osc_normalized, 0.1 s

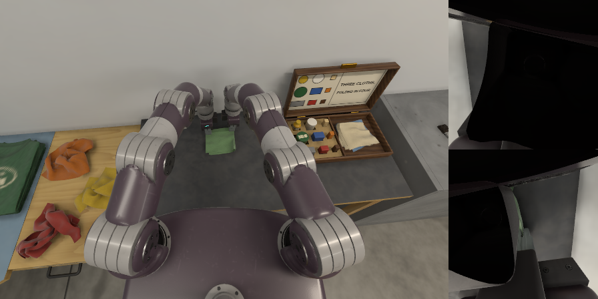R 590 -35 22, 1 1 -100, 100 9 1, 3. L 573 73 20, 1 -2 -100, -99 -10 -1, 4. Base. Head 0 60. Camera 11 0 835, 49 0 -87, 0 -100 0

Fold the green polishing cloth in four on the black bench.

[-0.021, -0.002, 0.046, 0.000, 0.000, 0.000, 1.00, -0.015, -0.004, 0.041, 0.000, 0.000, 0.000, 1.00, 0.000, 0.000, 0.000, 0.000, 0.000]
